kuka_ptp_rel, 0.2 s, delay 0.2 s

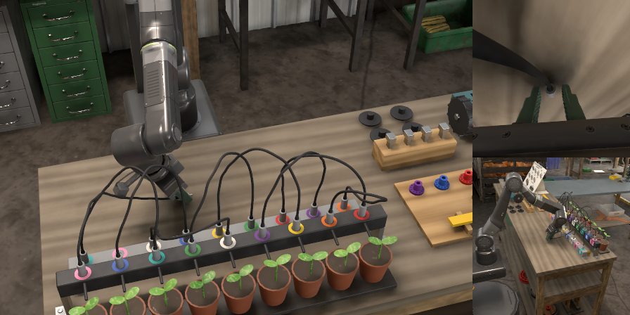R joints 10 34 80 22 80 53, 508 -54 22, -15 41 -90, -94 -35 0, 30. Torso joints 279. Base. Camera 1504 -178 1056, -71 18 -68, 26 97 -1

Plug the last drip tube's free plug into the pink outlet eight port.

GRIP(0.4)
